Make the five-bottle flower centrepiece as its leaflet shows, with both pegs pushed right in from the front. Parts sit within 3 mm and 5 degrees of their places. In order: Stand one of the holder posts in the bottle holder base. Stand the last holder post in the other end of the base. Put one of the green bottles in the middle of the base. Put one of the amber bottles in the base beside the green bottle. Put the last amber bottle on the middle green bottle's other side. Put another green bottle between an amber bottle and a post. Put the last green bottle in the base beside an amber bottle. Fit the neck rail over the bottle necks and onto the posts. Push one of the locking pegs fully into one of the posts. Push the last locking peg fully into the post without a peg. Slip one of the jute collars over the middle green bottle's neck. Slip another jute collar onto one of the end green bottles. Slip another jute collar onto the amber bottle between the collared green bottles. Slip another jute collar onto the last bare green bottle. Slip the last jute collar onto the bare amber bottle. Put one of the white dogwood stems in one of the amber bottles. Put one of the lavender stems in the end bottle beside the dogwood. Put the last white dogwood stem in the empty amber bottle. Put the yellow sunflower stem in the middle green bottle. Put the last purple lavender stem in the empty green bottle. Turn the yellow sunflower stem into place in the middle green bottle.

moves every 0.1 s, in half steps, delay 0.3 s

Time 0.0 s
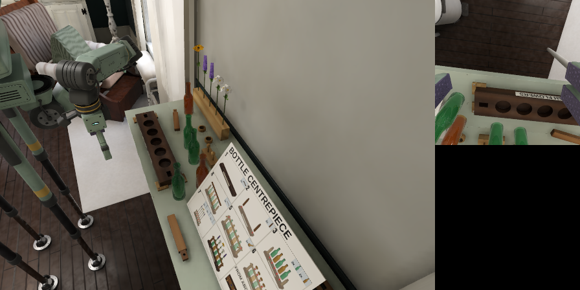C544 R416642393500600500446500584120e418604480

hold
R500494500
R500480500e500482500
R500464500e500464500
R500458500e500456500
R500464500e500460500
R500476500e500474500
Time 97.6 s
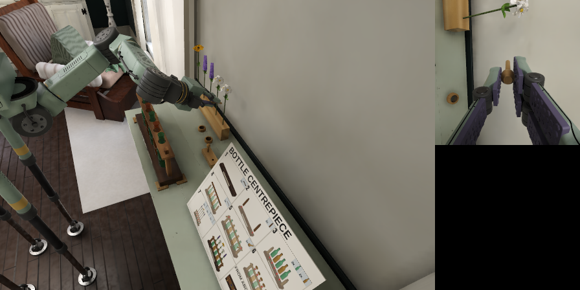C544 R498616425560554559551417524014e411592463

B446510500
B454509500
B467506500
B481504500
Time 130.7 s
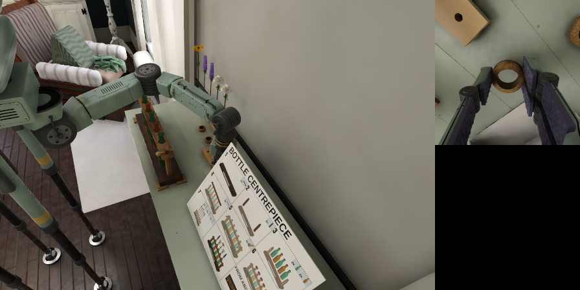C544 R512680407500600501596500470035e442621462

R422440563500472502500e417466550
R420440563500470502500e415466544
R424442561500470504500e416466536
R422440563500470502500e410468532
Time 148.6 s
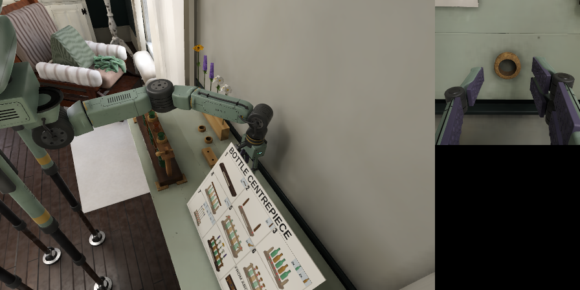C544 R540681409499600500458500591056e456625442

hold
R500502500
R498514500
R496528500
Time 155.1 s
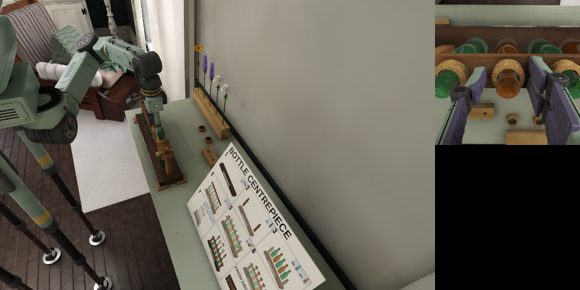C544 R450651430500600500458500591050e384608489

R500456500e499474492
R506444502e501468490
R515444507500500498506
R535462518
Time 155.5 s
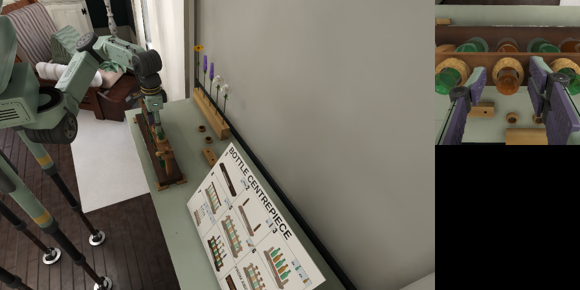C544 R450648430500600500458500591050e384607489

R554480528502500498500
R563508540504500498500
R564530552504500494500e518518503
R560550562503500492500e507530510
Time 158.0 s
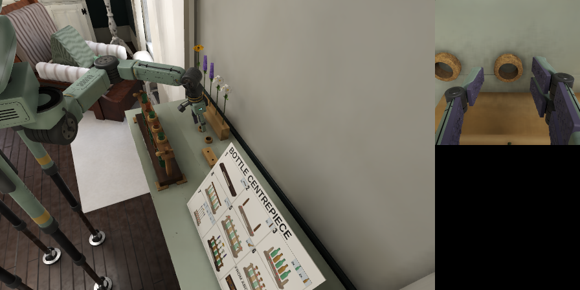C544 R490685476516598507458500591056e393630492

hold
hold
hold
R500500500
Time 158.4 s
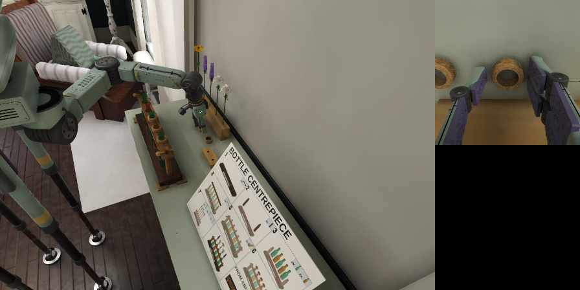C544 R491688477516599507458500591049e393631492

hold
hold
R498478500500498500490
R494452500500496500500
R482424503500488500500e488456499
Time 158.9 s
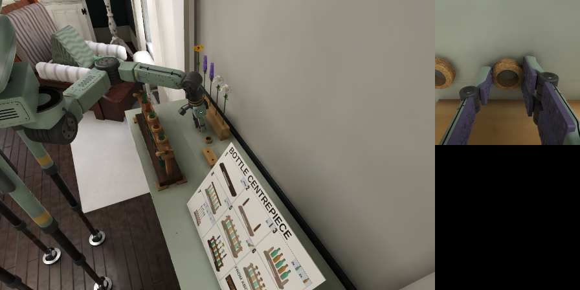C544 R491688477516598507458500591035e393631492

R468408506500480500500
R458396509500474502500
R455396509498470502500e472442496
R455398509498466502500e472440494
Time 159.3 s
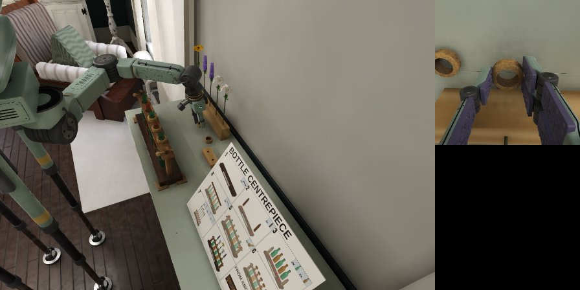C544 R489680477516598508454500589034e392627492

R455398511500466502500e471444492
R455396509500468500500e471442488
R455402509500470500500e471444486
R460412509500476500500e477452485
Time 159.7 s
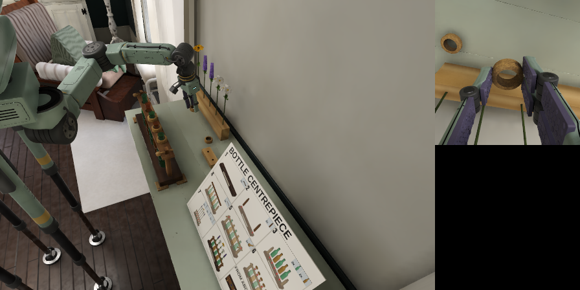C544 R480658479513599511436500577034e385615491

R466426508500482502500e481462487
R476448506500490502500e487470489
R482462505500494500500e491480493
R492482501500496500500
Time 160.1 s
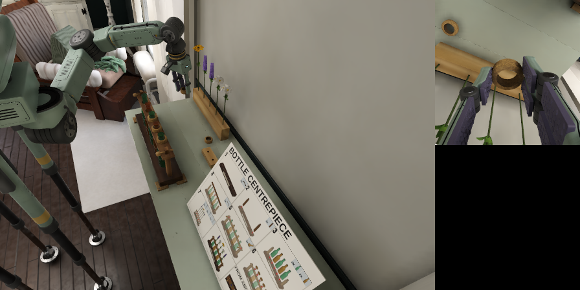C544 R472639480512598514422500563034e379603488

R498494500
hold
hold
B499500500
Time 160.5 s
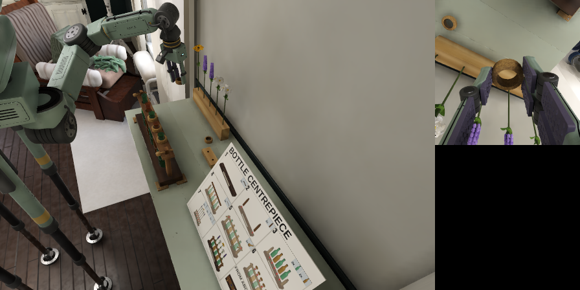C544 R467629481510598514418500558034e377599487

B491502500
B477506500
B462510500
B451513500
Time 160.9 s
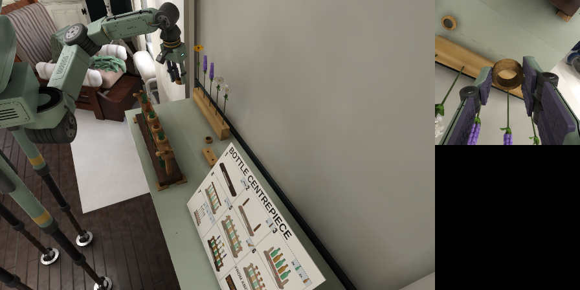C544 R467629481510598514418500557034e377599486

B444515500
B445515499
B450513499
B461510500
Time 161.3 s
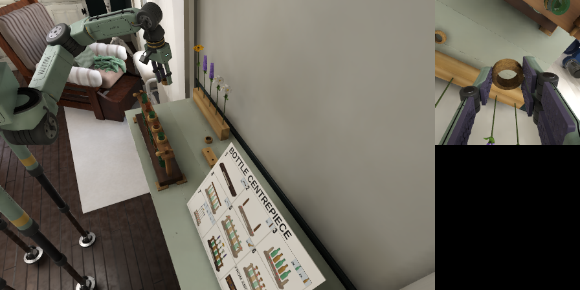C544 R453629479510598514418500557034e363599484

B476506500
hold
hold
hold
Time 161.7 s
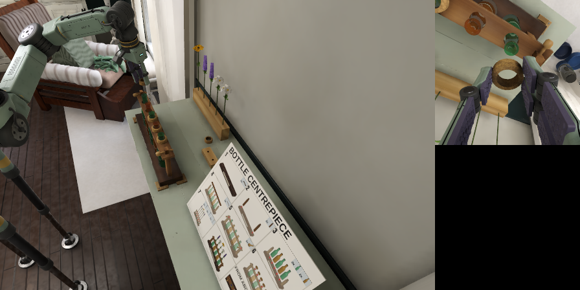C544 R430628475510598514418500557034e342599480

hold
hold
hold
hold
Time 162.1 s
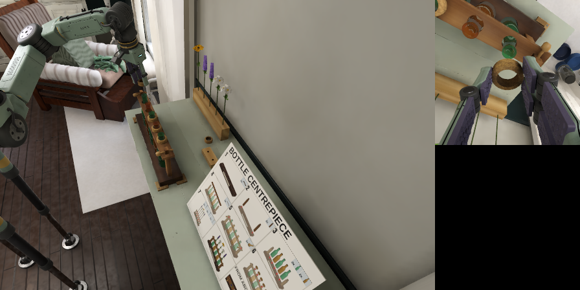C544 R430629475510598514418500557034e340599480

R498516500
R498532500
R498542500
R498544502
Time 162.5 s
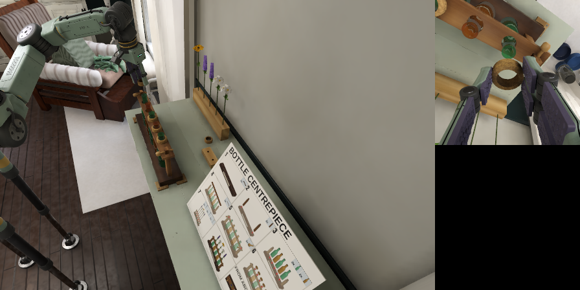C544 R430629475510598514418500557034e340599480

R498538500
R500528500
R500514500
hold
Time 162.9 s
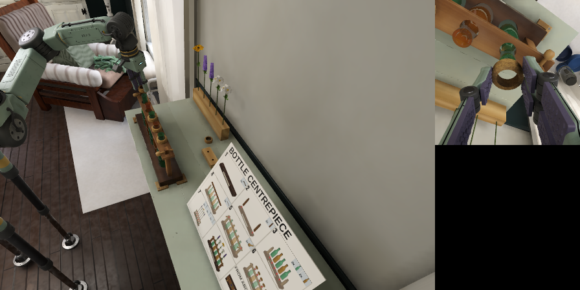C544 R429637475510598514418500557034e338603482

hold
R500500500
hold
hold
R502500500
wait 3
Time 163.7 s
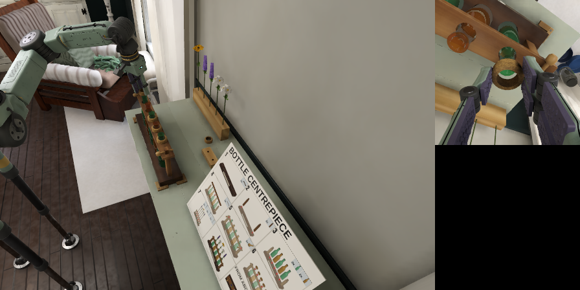C544 R429640475510598514418500557034e338606482

R500502500
R500504500e496496498
R500508500
R498510500
R498510500
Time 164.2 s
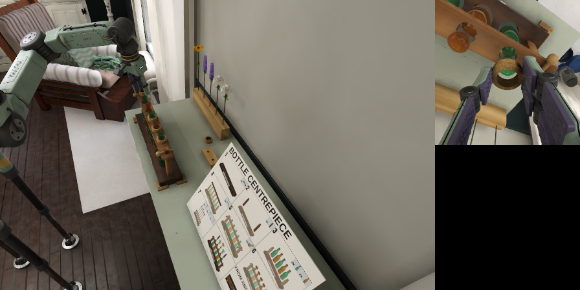C544 R429640475510598514418500557034e338606482

R500512500
R500512500
R500512500
R500512500
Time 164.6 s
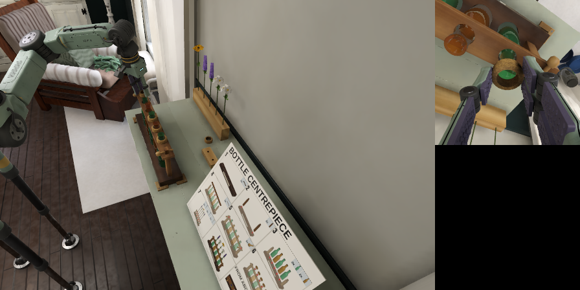C544 R429642475510598514418500557034e337606482

R500512500
R500512500
R500512500
R500512500
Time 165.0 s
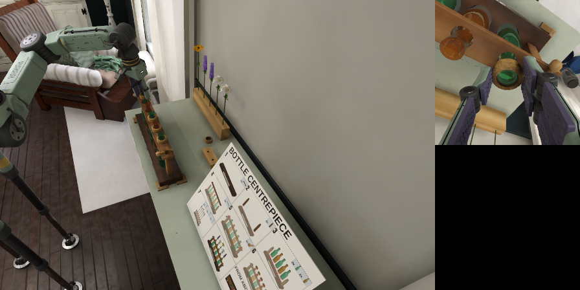C544 R429645475510598514418500557034e337607483

R500510500
R500510500
R500512500
R500512500500500500515
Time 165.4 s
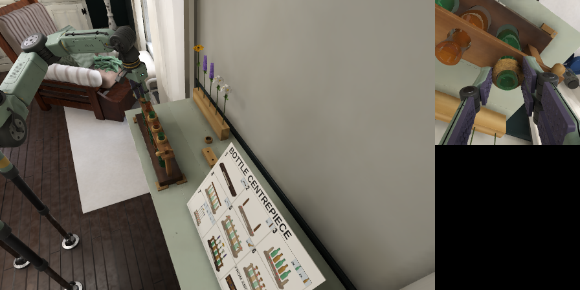C544 R429648475510598514418500557034e337609483

R500510500
hold
R500502500
hold
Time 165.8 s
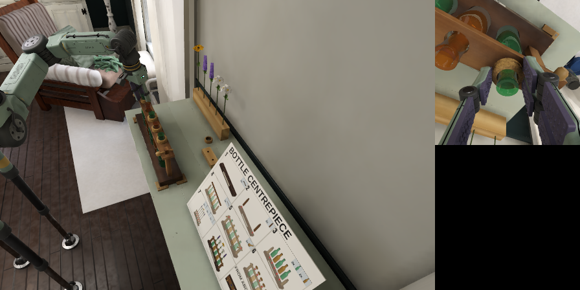C544 R429650475510598514418500557038e337610484

hold
R498478498e498484496
R496456494e499472492
R500444494500502500500e505470492
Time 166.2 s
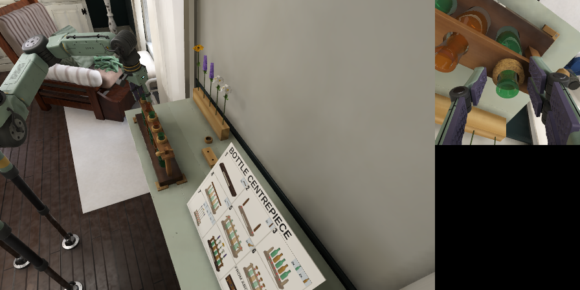C544 R429650475510598514418500557050e337610484

R510446497500504500506e515474491
R531462510500506500500
R551482519500508500500
R569504515500510500500
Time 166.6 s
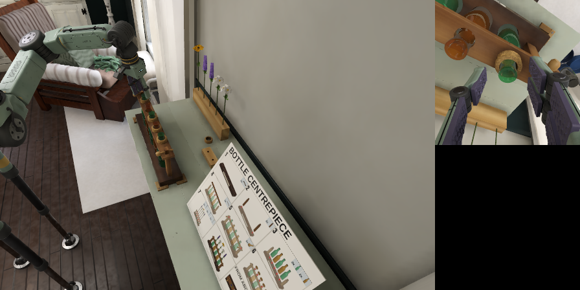C544 R429641474510598514418500558050e337606482

R579524505500512500500
R586542490500516500500e574514493
R593552480500520500500
R592560470500522500500
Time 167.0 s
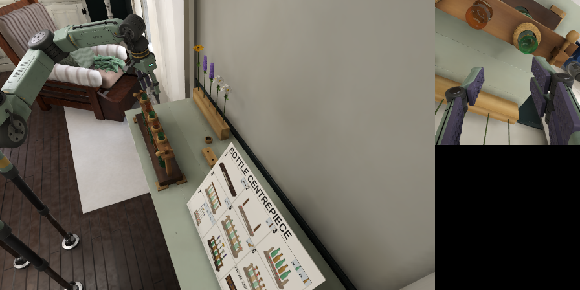C544 R441639476511599513422500563056e347604481

R594564464500524498500
R592564464502524498500
R590564464502524498500e574528475
R590566462502524498500
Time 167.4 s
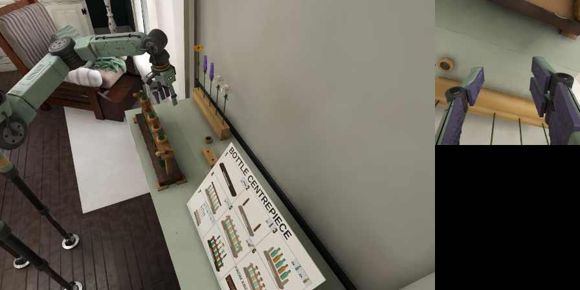C544 R457648473511599511431500572056e363609479

R590564464502522498500
R590564464500520498500
R586564466500518498500
R574562471502514498500
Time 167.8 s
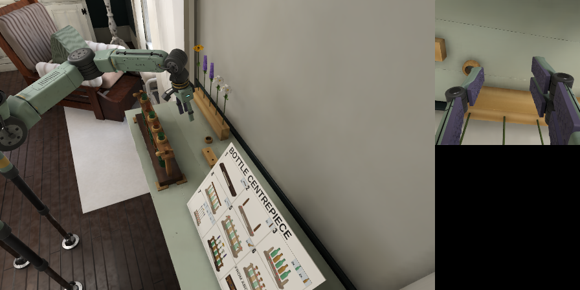C544 R478663464513599509446500584056e380616474

R557556478502510496500e546522467
R537548487
R520536497500504498500
R508522499
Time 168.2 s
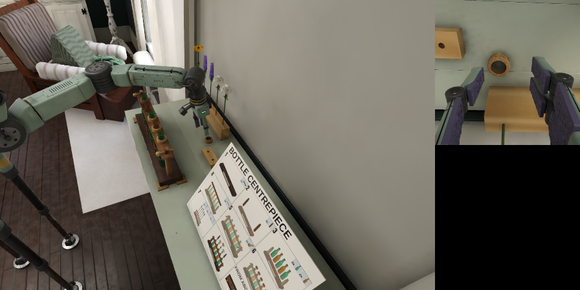C544 R495676458514599508456500590056e396624465

hold
hold
hold
R500512502
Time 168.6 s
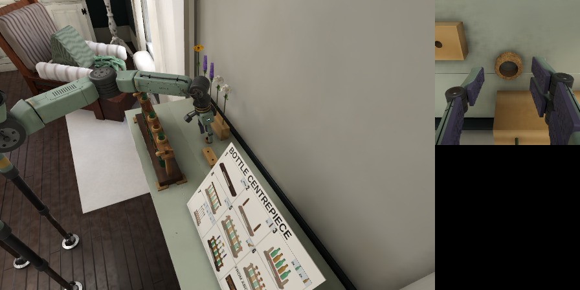C544 R499682457515599507458500591056e400627461

R502524504
R504530504
R504524502500500500473
R502516502
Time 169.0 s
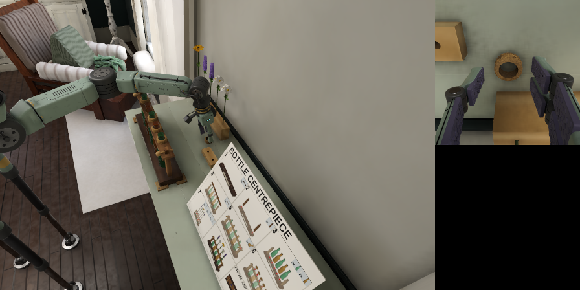C544 R499684457516599507458500591056e400627462

R500508502
R500502500
hold
hold
